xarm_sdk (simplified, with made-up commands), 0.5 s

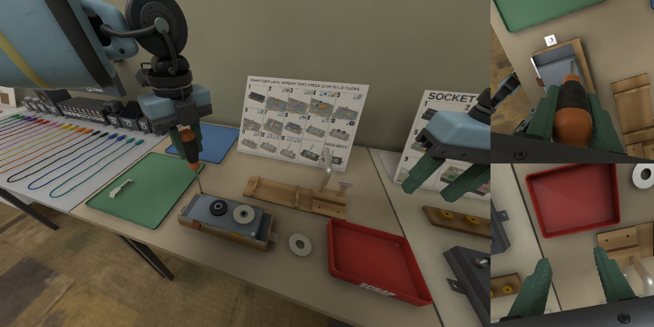R 387 -324 209, 0 0 -100, 35 94 0, 46. L 523 101 209, 1 0 -100, 61 -79 1, 29. Base. Camera 223 -5 419, 76 -4 -65, -5 -100 0
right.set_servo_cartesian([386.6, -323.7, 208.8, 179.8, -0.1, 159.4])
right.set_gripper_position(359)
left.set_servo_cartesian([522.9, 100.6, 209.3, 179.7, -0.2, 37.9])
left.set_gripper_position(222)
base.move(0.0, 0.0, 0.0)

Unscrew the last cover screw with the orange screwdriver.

right.set_servo_cartesian([387.1, -323.5, 208.6, 179.8, -0.1, 159.4])
right.set_gripper_position(363)
left.set_servo_cartesian([523.1, 101.0, 215.1, 179.4, -0.6, 14.1])
left.set_gripper_position(0)
base.move(-0.1, 0.2, 0.0)
